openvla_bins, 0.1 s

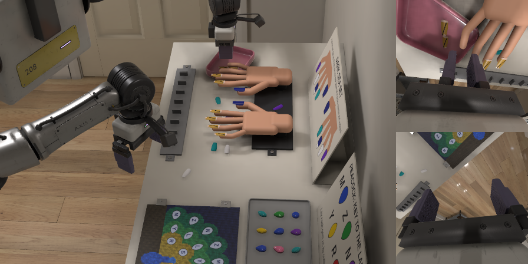R -119 39 1393, 6 74 67, -58 57 -58, 94. L 83 -237 1947, 6 74 67, -10 68 -73, 22. Base. Camera 1232, -6 -74 -67

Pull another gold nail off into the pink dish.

128 128 128 128 128 128 255 121 138 121 128 128 128 60 128 128 128
